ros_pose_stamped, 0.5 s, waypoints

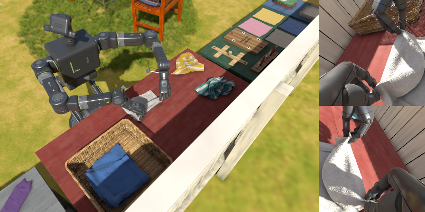R 618 88 857, 3 4 -100, 65 75 5, 1, tips 14 37 125, 21 54 127, 7 53 128, -13 47 122, -28 49 110. L 605 286 855, 4 -4 -100, -79 62 -5, 0, tips 19 -43 124, 24 -60 126, 3 -50 126, -13 -47 122, -27 -50 109. Base. Camera 1265 -360 1951, -45 42 -79, 67 74 2
right_pose: {position: {x: 0.6177, y: 0.0883, z: 0.8568}, orientation: {x: 0.350, y: 0.937, z: 0.026, w: 0.008}}
right_gripper: {position: 0.0012}
right_thumb: {thumb_x: 0.0138, thumb_y: 0.0372, thumb_z: 0.1252}
right_index: {index_x: 0.0214, index_y: 0.0537, index_z: 0.1266}
right_middle: {middle_x: 0.0066, middle_y: 0.0533, middle_z: 0.1278}
right_ring: {ring_x: -0.0127, ring_y: 0.0474, ring_z: 0.1220}
right_little: {little_x: -0.0280, little_y: 0.0490, little_z: 0.1096}
left_pose: {position: {x: 0.6051, y: 0.2857, z: 0.8553}, orientation: {x: -0.437, y: 0.899, z: -0.025, w: 0.009}}
left_gripper: {position: 0.0000}
left_thumb: {thumb_x: 0.0190, thumb_y: -0.0434, thumb_z: 0.1245}
left_index: {index_x: 0.0241, index_y: -0.0600, index_z: 0.1258}
left_middle: {middle_x: 0.0027, middle_y: -0.0502, middle_z: 0.1262}
left_ring: {ring_x: -0.0128, ring_y: -0.0475, ring_z: 0.1220}
left_little: {little_x: -0.0271, little_y: -0.0500, little_z: 0.1095}
base: {forward: 0.0000, left: 0.0000, turn_left: 0.000}

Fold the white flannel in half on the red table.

right_pose: {position: {x: 0.6652, y: 0.0910, z: 0.8253}, orientation: {x: 0.350, y: 0.936, z: 0.024, w: 0.009}}
right_gripper: {position: 0.0000}
right_thumb: {thumb_x: 0.0203, thumb_y: 0.0770, thumb_z: 0.1041}
right_index: {index_x: 0.0187, index_y: 0.0291, index_z: 0.1148}
right_middle: {middle_x: 0.0050, middle_y: 0.0382, middle_z: 0.1193}
right_ring: {ring_x: -0.0126, ring_y: 0.0471, ring_z: 0.1219}
right_little: {little_x: -0.0279, little_y: 0.0489, little_z: 0.1096}
left_pose: {position: {x: 0.6524, y: 0.2887, z: 0.8236}, orientation: {x: -0.438, y: 0.899, z: -0.025, w: 0.010}}
left_thumb: {thumb_x: 0.0197, thumb_y: -0.0789, thumb_z: 0.1043}
left_index: {index_x: 0.0201, index_y: -0.0394, index_z: 0.1166}
left_middle: {middle_x: 0.0046, middle_y: -0.0385, middle_z: 0.1190}
left_ring: {ring_x: -0.0128, ring_y: -0.0479, ring_z: 0.1219}
left_little: {little_x: -0.0277, little_y: -0.0495, little_z: 0.1087}
base: {forward: -0.0003, left: 0.0001, turn_left: 0.000}
